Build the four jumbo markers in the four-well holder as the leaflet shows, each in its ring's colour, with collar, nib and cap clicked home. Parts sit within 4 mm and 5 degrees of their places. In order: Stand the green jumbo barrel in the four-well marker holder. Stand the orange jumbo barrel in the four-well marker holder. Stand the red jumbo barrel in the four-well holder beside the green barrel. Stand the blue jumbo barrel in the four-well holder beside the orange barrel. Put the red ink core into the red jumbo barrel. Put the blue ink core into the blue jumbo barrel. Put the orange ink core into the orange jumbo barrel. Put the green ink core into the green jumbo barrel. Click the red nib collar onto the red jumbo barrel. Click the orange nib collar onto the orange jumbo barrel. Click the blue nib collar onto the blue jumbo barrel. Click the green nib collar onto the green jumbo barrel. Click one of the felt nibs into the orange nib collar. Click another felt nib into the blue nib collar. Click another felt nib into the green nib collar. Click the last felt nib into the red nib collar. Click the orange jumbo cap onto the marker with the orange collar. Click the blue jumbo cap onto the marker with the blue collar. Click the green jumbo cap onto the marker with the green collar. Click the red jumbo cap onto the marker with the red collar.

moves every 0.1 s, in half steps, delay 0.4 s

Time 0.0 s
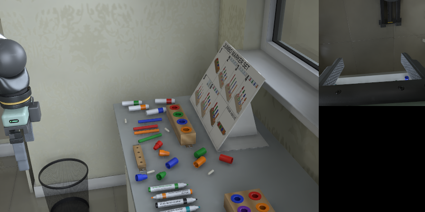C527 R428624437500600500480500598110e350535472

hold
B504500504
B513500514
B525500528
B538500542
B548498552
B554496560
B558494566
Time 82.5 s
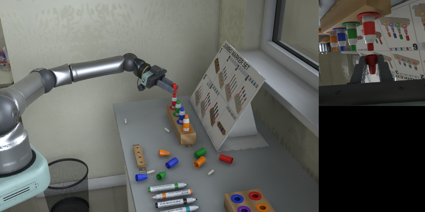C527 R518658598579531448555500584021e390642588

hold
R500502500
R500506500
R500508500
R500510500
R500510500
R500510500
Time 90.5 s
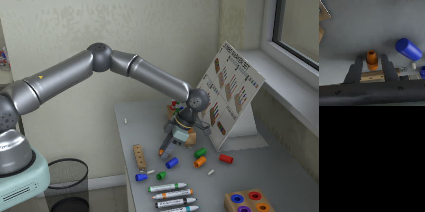C527 R504688530450586497506500400035e453610561

R500490500501500498500
R502480501505498494500
R507466508518494481500
R513458516532492469500
R519454521539488457500e464422500
R524454524543486450500
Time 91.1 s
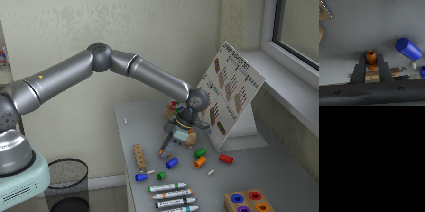C527 R504688530450586497506500400021e453609561

R526454531541486446500
R531454535538486443500
R534454540533486442500e459438487
R536454539530486440500e462450490
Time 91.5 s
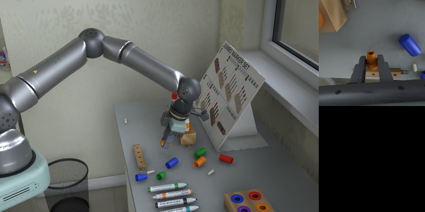C527 R507679533470594514515519403021e447595561

R536458542527488437500e466458491
R536460539524490435500e474470494
R532468536523492433500e482488503
R531474532520494434500e492508514
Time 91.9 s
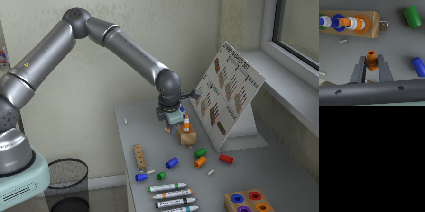C527 R514669541508591541538535414021e438578558

R526480528516498436500e498528524
R521486522513500439500
R516496515509502451500
R512504510506504467500
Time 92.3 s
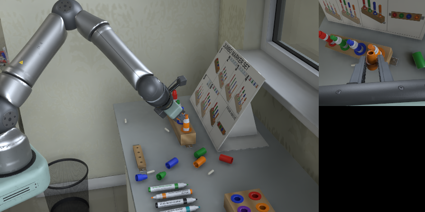C527 R521661548540572557558528424021e432572557

R508506506504502483500
R503506503
R502504501
hold
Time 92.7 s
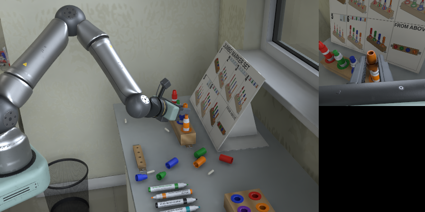C527 R526657554568537564567504426021e432580563

hold
hold
R500502500
R500504500501500498500
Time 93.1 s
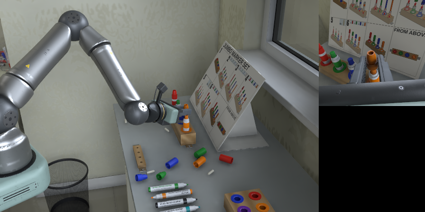C527 R527658555571531564567500426021e433583565

R500506500
R500510500
R500510500
R500510500
R500510500
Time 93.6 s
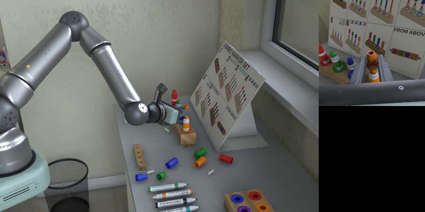C527 R527659555571530564567500426021e434584565

R500510500
R500508500
R500510500
R500510500
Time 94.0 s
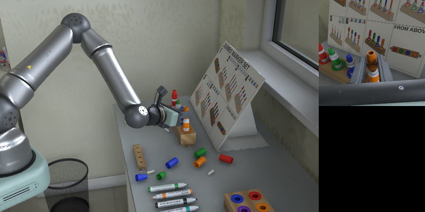C527 R527661555571530564567500426021e435585565

R500510500
R500510500
R500510500
R500512500
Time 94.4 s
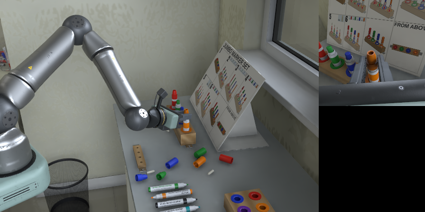C527 R527663555571530564567500426021e436587565

R500516500
R500516500
hold
R500514500
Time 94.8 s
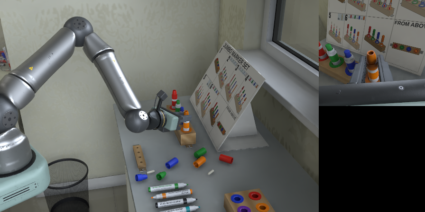C527 R527665555571529564567500426021e437589566

R500512500
R500508500
R500506500
hold
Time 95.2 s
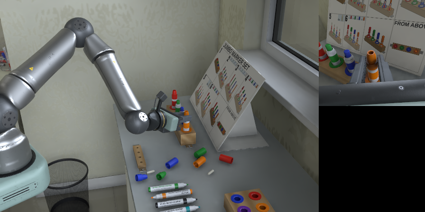C527 R527665555572528564567500426021e437589566

hold
R500500500500500500500
hold
hold
